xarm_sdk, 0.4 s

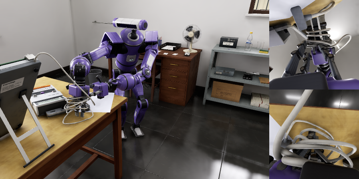R 785 -508 797, 19 -14 -97, 55 -81 22, 4. L 718 -467 875, 59 -80 4, 80 60 7, 46. Camera 1815 -474 1376, -88 26 -40, 28 96 1
right.set_servo_cartesian([784.6, -508.5, 796.9, 167.1, -4.4, 35.3])
right.set_gripper_position(26)
left.set_servo_cartesian([718.4, -467.1, 875.5, 60.7, 85.1, 7.3])
left.set_gripper_position(305)

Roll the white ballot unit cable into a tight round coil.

right.set_servo_cartesian([785.5, -500.1, 799.3, 165.9, -4.4, 35.7])
right.set_gripper_position(52)
left.set_servo_cartesian([731.2, -468.9, 875.4, 60.7, 85.1, 6.3])
left.set_gripper_position(282)
